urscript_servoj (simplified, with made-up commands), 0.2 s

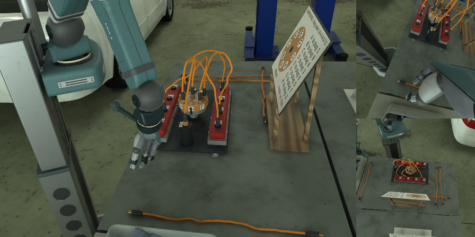R joints 67 43 110 38 -105, 186 -386 1065, -53 -23 -81, 58 60 -55, 17, tips 15 25 125, 15 69 126, 6 44 74. Torso joints 887. Base. Camera 150 -1088 1660, 19 82 -55, 96 -27 -7
servoj([1.1652, 0.7515, 1.9149, 0.6669, -1.8398])
rq_move(211)
set_thumb([0.015, 0.025, 0.125])
set_index([0.015, 0.069, 0.126])
set_middle([0.006, 0.044, 0.074])
set_torso([0.887])
set_base([0.000, 0.000, 0.0000])

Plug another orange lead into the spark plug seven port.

servoj([1.1605, 0.9837, 1.7265, 0.8515, -1.9441])
set_thumb([0.015, 0.024, 0.125])
set_index([0.014, 0.068, 0.126])
set_base([0.000, 0.000, 0.0002])
